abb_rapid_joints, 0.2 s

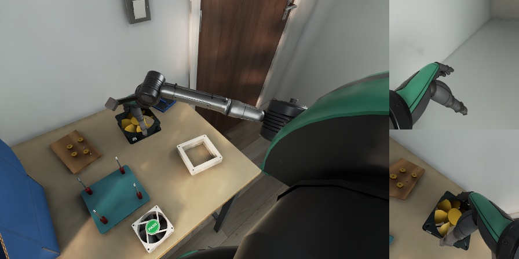R joints 41 43 -47 96 34 -64 43, 564 -196 82, 0 8 -100, 100 -1 0, 96, tips 17 -16 121, 21 112 120, 3 112 123, -13 112 119, -28 104 102. L joints 71 17 20 127 -6 -87 68, 407 436 742, 99 -7 15, -3 -96 -27, 96, tips 15 12 123, 21 -106 124, 4 -106 125, -13 -107 122, -28 -104 102. Torso joints 313. Base. Head -39 46. Camera 89 -51 566, 50 -44 -75, -63 -78 4
T_ROB_R: MoveAbsJ [40.7,42.7,-46.5,95.9,33.9,-63.5,43.0], vmax, fine, tool0;
T_ROB_R: g_MoveTo 96.0;
T_ROB_R: Set_thumb [17.2,-15.8,121.2];
T_ROB_R: Set_index [21.2,112.4,120.4];
T_ROB_R: Set_middle [3.3,111.6,122.6];
T_ROB_R: Set_ring [-12.9,111.7,119.1];
T_ROB_R: Set_little [-28.2,104.2,102.3];
T_ROB_L: MoveAbsJ [71.2,16.5,19.6,127.4,-6.3,-87.4,68.0], vmax, fine, tool0;
T_ROB_L: g_MoveTo 96.0;
T_ROB_L: Set_thumb [15.1,12.0,123.1];
T_ROB_L: Set_index [21.1,-105.7,124.2];
T_ROB_L: Set_middle [4.0,-106.2,125.3];
T_ROB_L: Set_ring [-12.6,-106.9,121.5];
T_ROB_L: Set_little [-28.1,-104.4,102.2];
Set_torso [312.5];
Set_base [0.0,0.0,0.0];
Set_head [-38.8,45.8];

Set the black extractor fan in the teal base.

T_ROB_R: MoveAbsJ [41.5,43.5,-45.7,104.8,33.8,-71.3,46.6], vmax, fine, tool0;
T_ROB_R: Set_thumb [13.0,12.6,124.9];
T_ROB_R: Set_index [20.3,92.5,125.9];
T_ROB_R: Set_middle [4.8,98.2,124.4];
T_ROB_R: Set_ring [-12.1,104.6,121.4];
T_ROB_R: Set_little [-28.2,104.6,102.4];
T_ROB_L: MoveAbsJ [71.2,16.5,19.7,127.4,-6.2,-87.5,68.0], vmax, fine, tool0;
Set_base [-0.1,0.0,0.0];
